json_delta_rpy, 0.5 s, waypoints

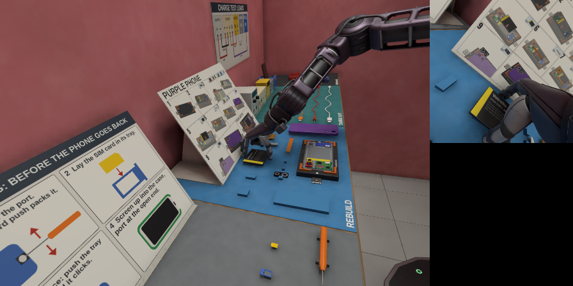R 373 -595 819, 1 -1 -100, 43 -90 2, 72, tips 12 -4 104, 20 79 107, 5 82 105, -8 34 55, -18 33 50. Base. Camera 828 -134 1201, -49 -75 -45, -79 60 -12

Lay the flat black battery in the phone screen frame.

{"arm": {"position": {"x": 0.0, "y": 0.0, "z": 0.1}, "grip": 0.71, "thumb": {"thumb_x": 0.2, "thumb_y": 9.1, "thumb_z": 0.0}, "index": {"index_x": -0.2, "index_y": 3.6, "index_z": -1.9}, "middle": {"middle_x": 0.4, "middle_y": -7.3, "middle_z": 0.0}, "ring": {"ring_x": -0.8, "ring_y": 0.0, "ring_z": 0.1}, "little": {"little_x": 0.0, "little_y": 0.0, "little_z": -0.2}}}
